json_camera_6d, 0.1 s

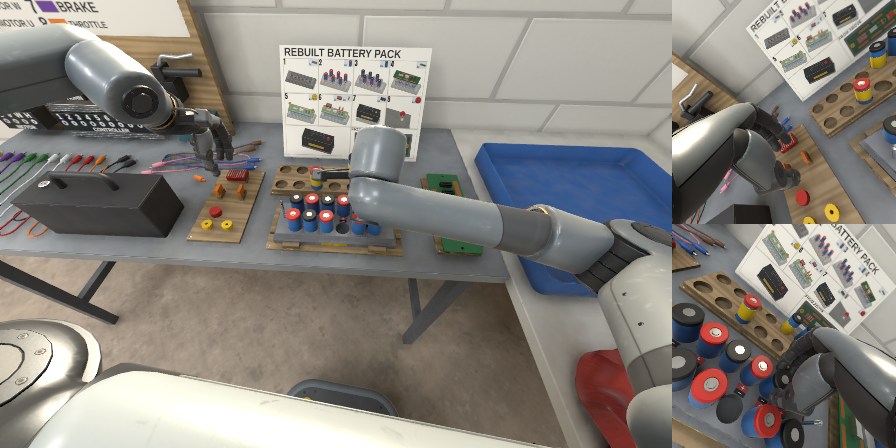R 54 -57 568, 2 63 78, 6 -78 63, 24, tips 17 27 123, 25 67 124, 6 68 124, -13 42 57. L -248 -133 528, 0 63 78, -6 78 -63, 37, tips 17 -20 124, 26 -74 125, 6 -74 124, -13 -40 66. Base. Head 9 52. Camera 495, 0 -62 -78
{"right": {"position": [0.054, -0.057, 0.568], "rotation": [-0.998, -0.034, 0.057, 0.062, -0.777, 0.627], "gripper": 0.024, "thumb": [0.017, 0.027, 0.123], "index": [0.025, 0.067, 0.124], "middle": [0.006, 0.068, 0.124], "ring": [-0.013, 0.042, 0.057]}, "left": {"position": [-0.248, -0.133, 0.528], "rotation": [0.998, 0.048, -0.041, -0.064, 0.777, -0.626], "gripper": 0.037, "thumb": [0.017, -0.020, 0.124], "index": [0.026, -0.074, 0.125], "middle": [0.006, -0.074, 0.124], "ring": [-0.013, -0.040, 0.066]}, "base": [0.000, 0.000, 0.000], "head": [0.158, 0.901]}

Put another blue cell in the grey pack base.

{"right": {"position": [0.053, -0.054, 0.571], "rotation": [-0.998, -0.035, 0.056, 0.062, -0.777, 0.627], "gripper": 0.009, "thumb": [0.018, 0.040, 0.120], "index": [0.024, 0.060, 0.122], "middle": [0.006, 0.061, 0.122], "ring": [-0.013, 0.041, 0.058]}, "left": {"position": [-0.248, -0.133, 0.528], "rotation": [0.998, 0.048, -0.041, -0.064, 0.777, -0.626], "gripper": 0.038, "thumb": [0.017, -0.020, 0.124], "index": [0.026, -0.074, 0.125], "middle": [0.006, -0.074, 0.124], "ring": [-0.013, -0.040, 0.066]}, "base": [0.000, 0.000, 0.000], "head": [0.157, 0.900]}
